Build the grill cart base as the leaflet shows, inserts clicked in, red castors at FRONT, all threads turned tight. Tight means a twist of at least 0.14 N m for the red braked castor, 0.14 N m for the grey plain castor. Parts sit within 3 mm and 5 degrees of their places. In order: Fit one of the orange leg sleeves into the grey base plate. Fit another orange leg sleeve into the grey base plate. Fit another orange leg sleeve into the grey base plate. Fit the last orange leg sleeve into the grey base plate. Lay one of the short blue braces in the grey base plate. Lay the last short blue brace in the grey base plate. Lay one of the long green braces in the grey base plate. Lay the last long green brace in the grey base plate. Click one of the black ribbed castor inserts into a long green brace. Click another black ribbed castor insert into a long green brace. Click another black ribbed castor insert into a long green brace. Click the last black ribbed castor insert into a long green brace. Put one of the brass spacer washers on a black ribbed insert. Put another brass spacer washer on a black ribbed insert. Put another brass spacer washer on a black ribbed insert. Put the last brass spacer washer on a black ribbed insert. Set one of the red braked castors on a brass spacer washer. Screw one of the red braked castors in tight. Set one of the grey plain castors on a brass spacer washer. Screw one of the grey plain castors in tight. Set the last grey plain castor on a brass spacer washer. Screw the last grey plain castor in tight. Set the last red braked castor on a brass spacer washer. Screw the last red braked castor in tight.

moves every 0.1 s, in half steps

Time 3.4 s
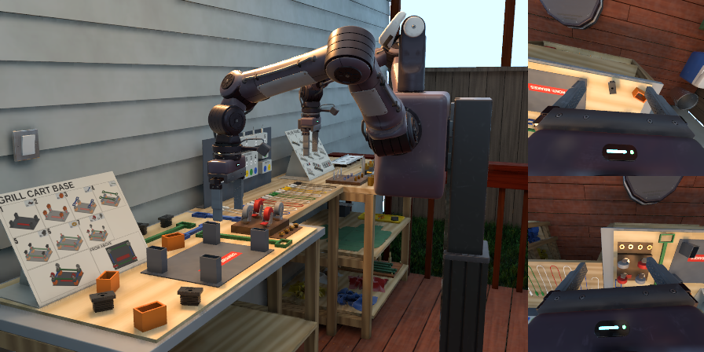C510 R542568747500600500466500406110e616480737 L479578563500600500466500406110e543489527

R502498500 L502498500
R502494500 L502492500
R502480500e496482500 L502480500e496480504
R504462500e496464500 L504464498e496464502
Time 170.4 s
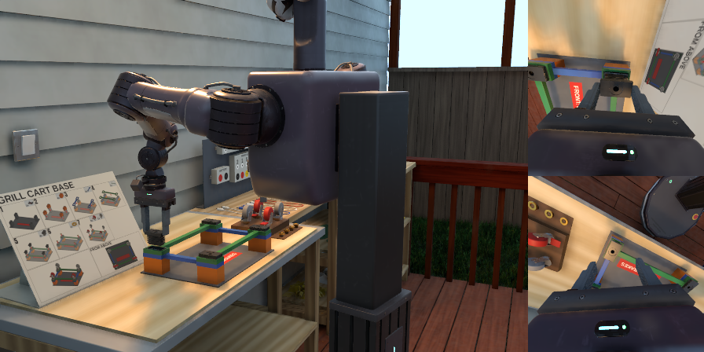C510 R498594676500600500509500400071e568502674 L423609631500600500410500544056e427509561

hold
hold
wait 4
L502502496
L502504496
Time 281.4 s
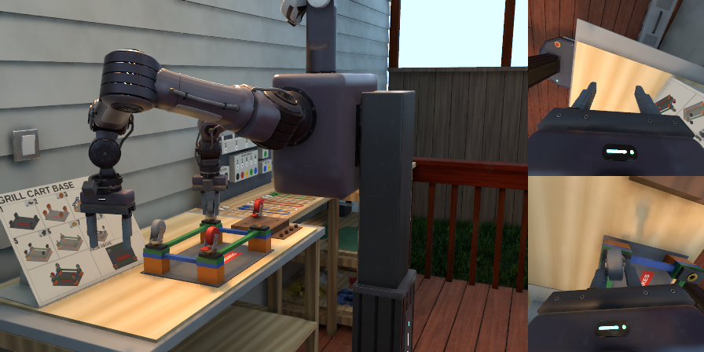C510 R455612698500600500599500484028e523512696 L413594550500600500403500522070e444500487

R502500498500526500500
R502500498500514500500
R502500498500510500500
R502500498500510500500
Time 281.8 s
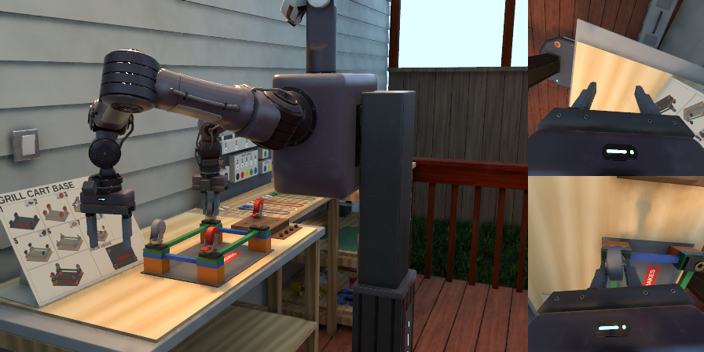C510 R455612698500600500596500471028e524513697 L413594550500600500403500522070e444501487

R502500498500510500500
R502500498500510500500
R502500498500510500500
R502500498500510500500
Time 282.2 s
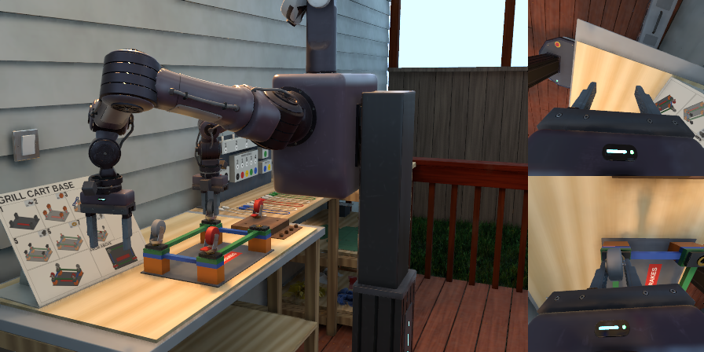C510 R455612698500600500593500464028e524513697 L413594550500600500403500522070e444501487

R502500498500510498500
R502500498500510498500
R502500498500510500500
R502500498500512500500
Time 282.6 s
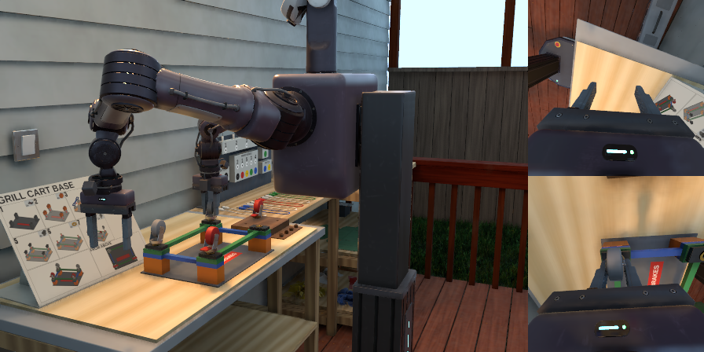C510 R455612698500600500591500458028e524514697 L413594550500600500403500522070e444501487

R502500498500518500500
R502500498500524500500
R502500498500530500500
R502498500500492502500
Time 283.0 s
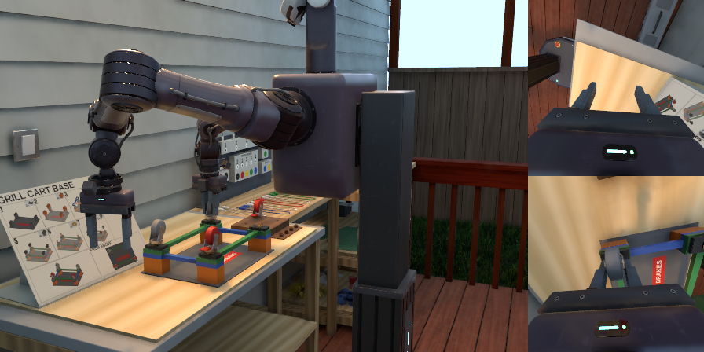C510 R455612697501600500584499446030e524515697 L413594550500600500402500522070e444501487

hold
hold
hold
hold
R502498498502500500523
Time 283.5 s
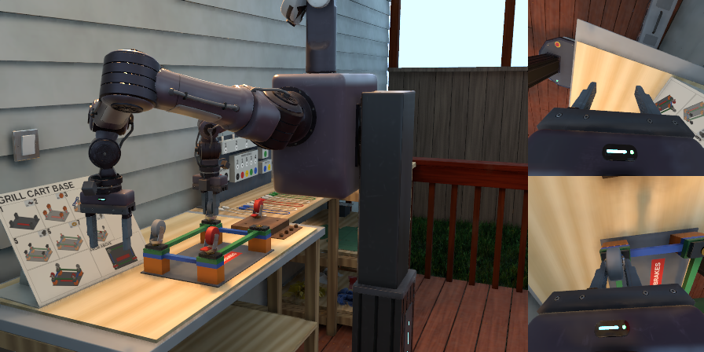C510 R455612697500600500589500454029e524514697 L413594550500600500403500522070e444501487

hold
hold
hold
hold
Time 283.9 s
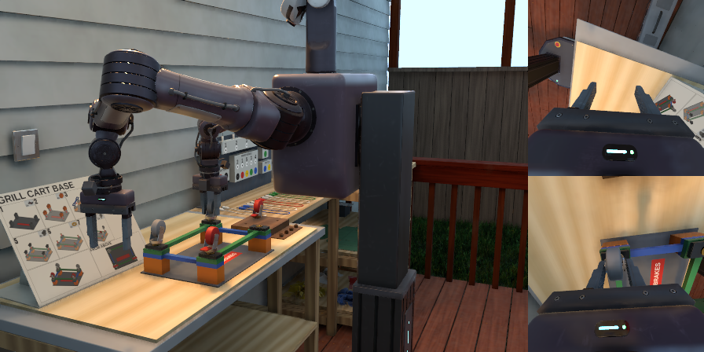C510 R455612697500600500589500454037e524514697 L413594550500600500403500522070e444501487

R502498500
hold
hold
R502486500
R502462498
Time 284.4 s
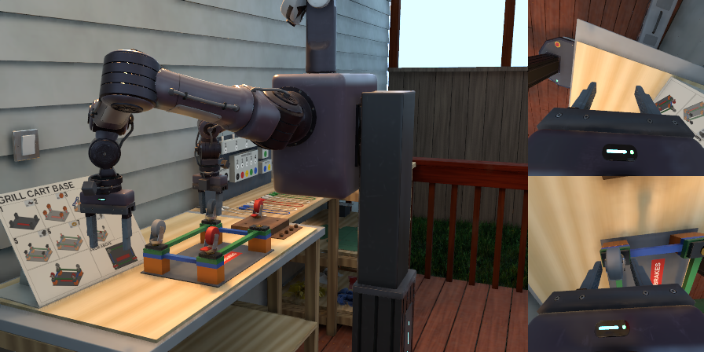C510 R455611698500600500589500454052e524514697 L413594550500600500402500522070e444501487

R502438498
R504422500e506458496
R517432519e510454497
R535462550e524474504
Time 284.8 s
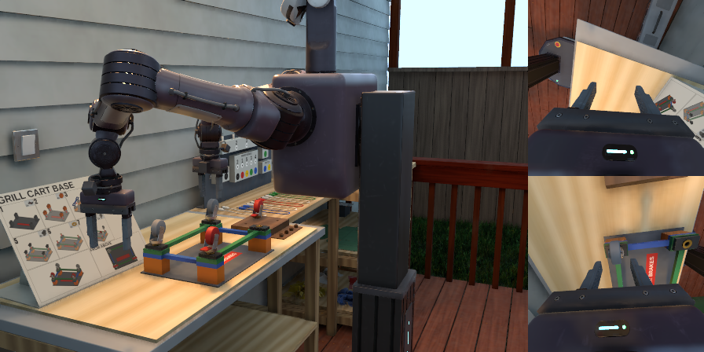C510 R456596699500600501589500454052e528506697 L413594550500600500403500522070e444500487

R549494573498498500500e531496510
R555514584
R556522588
R556526586
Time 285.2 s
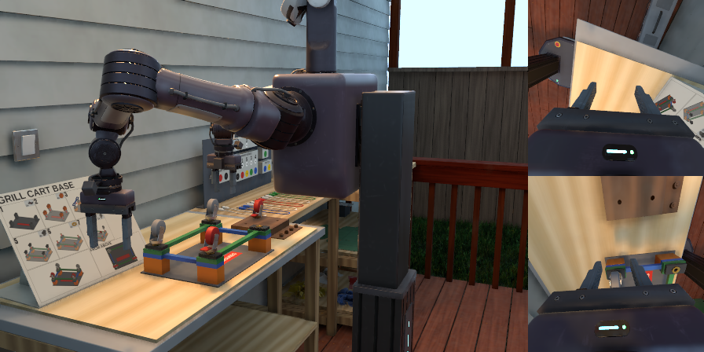C510 R467598717500600499589500454052e536506700 L413594550500600500403500522070e444500487

R555522584502498500500
R555522582
R557522582
R556522584
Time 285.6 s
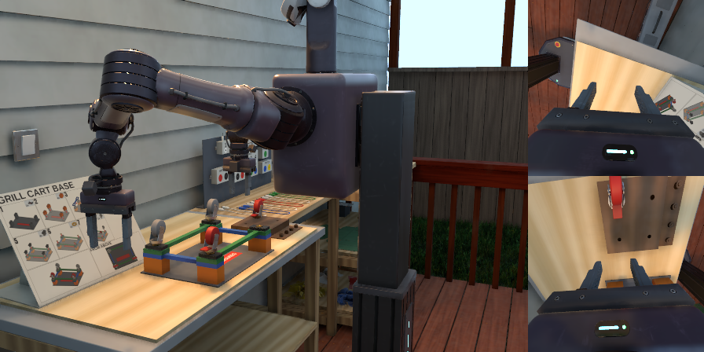C510 R479603736500600500589500455052e541510702 L413594550500600500402500522070e444501487

R555522584502498500500
R553522580
R542518563
R527516540e476530496
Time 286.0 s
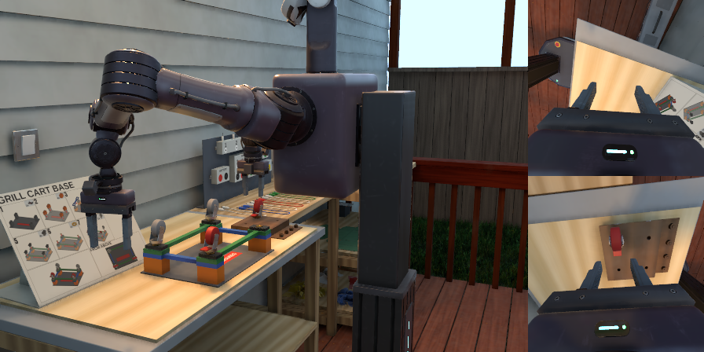C510 R490608754500600500590500456052e539514702 L413594551500600500402500522070e444501487

R517512521
R509506509
R504500500
hold
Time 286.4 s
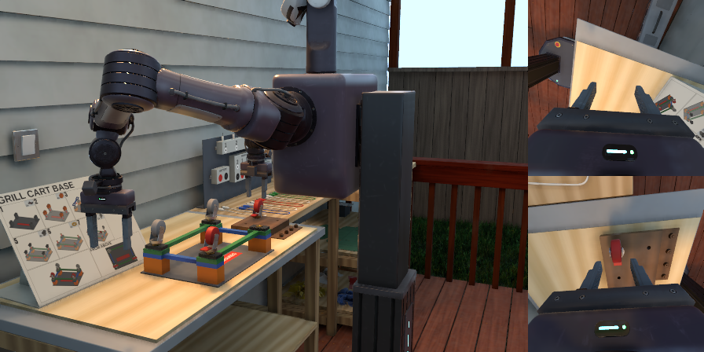C510 R492611758500600500590500456052e537517702 L413594550500600500403500522070e444501487

hold
hold
R502498498
hold
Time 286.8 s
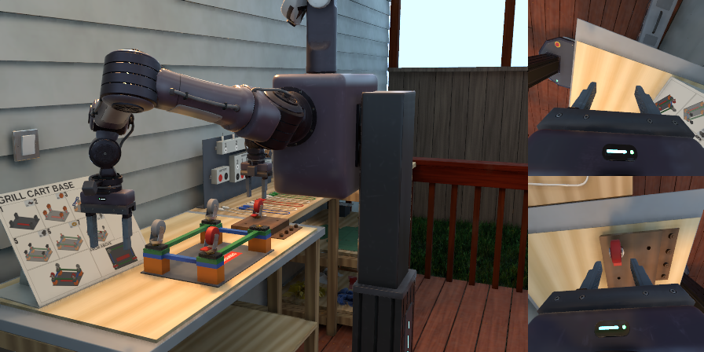C510 R492611758500600501590500456052e537517702 L413594550500600500402500522070e444501487

hold
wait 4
R502496494
hold
hold
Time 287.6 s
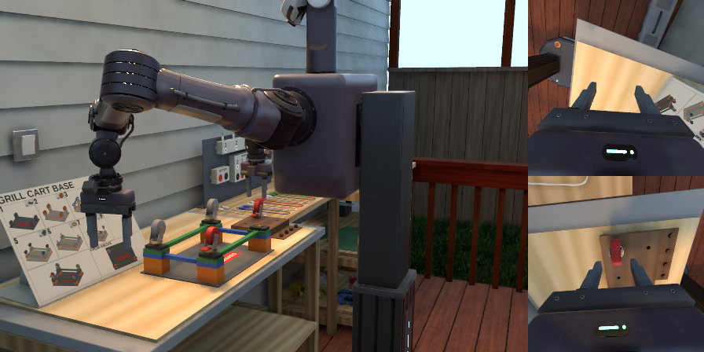C510 R492611757500600501590500456052e538517702 L413594550500600500403500522070e444501487

hold
R502518494498500500500
R503540492
R500556494
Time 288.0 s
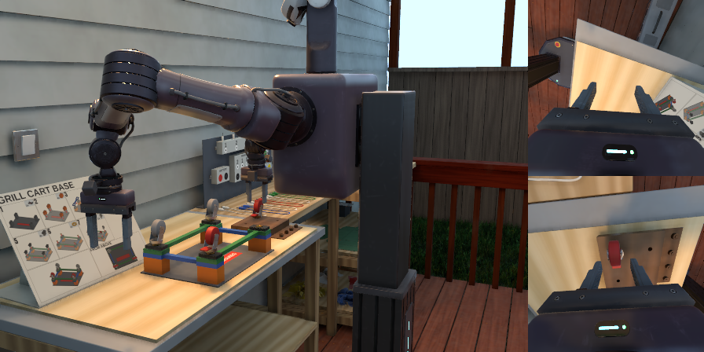C510 R492617757500600500590500456052e536520701 L413594550500600500402500522070e444501487

R500558496
R502544498
R502526496500500502473
R502512496
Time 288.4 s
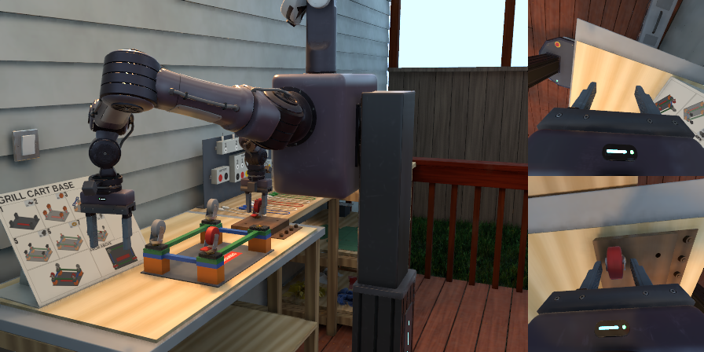C510 R492626757500600499590500456052e533526700 L413594551500600500403500522070e444501487

R504504496
R502500496
hold
hold
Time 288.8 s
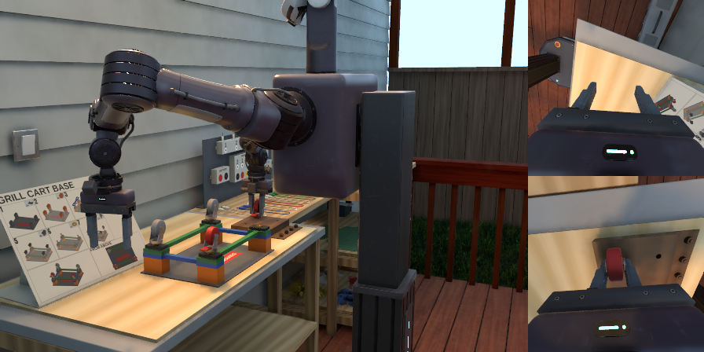C510 R492627757500600499590500456029e533527700 L413594550500600500402500522070e444501487

hold
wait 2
R502472496
R502444494
R504426476
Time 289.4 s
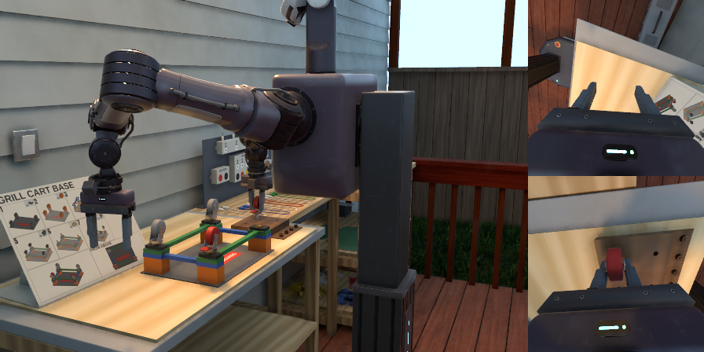C510 R492621757500600499590500456029e536523701 L413594551500600500403500522070e444501487

R505422454
R505442426500500498500
R505468402
R505484392500500500500
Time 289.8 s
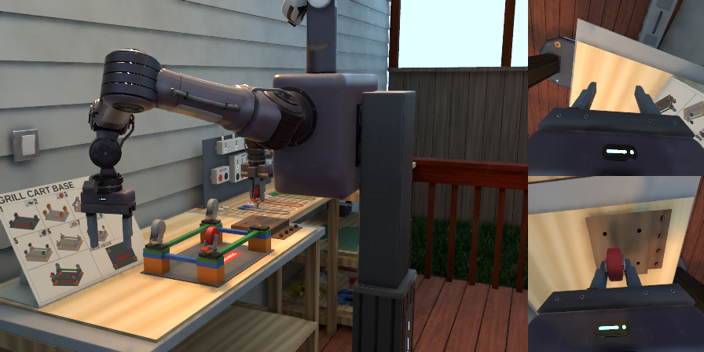C510 R493609742500600500590500456029e552516703 L413594550500600500402500522070e444501487

R505488392
R503490392
R503490390
R505488392
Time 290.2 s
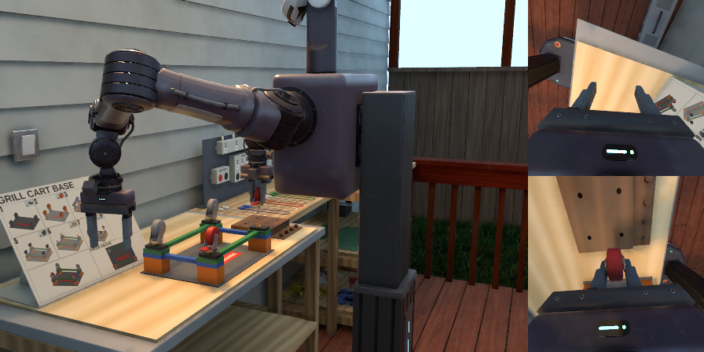C510 R494607719500600500590500456029e563517703 L413594550500600500402500522070e444501487

R505488392
R505490392e496494498
R505490392
R503488396500500500500
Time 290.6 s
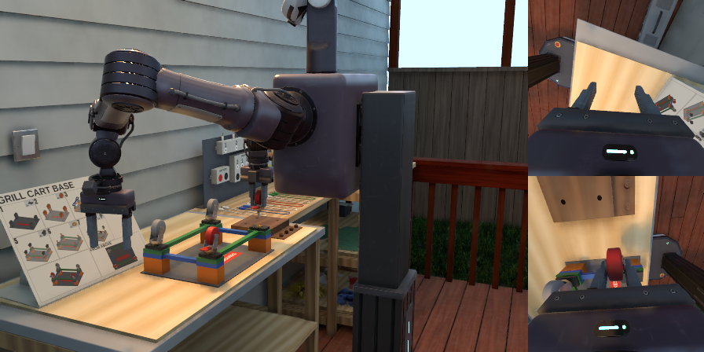C510 R495605698500600500590500456029e565516702 L413594550500600500403500522070e444501487

R505490402
R505496426
R503504456
R501504478
